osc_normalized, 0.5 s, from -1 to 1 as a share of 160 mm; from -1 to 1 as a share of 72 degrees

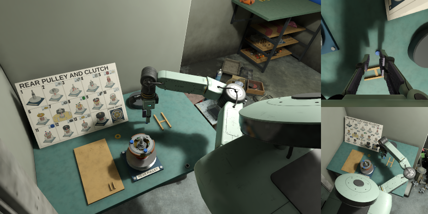R 689 55 907, -1 0 -100, 96 -28 -1, 26. Base. Camera 51 379 1699, 60 -37 -71, -46 -88 7

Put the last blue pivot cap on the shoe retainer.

[0.036, -0.022, -0.031, 0.000, 0.000, 0.000, 0.57, 0.000, 0.000, 0.000]
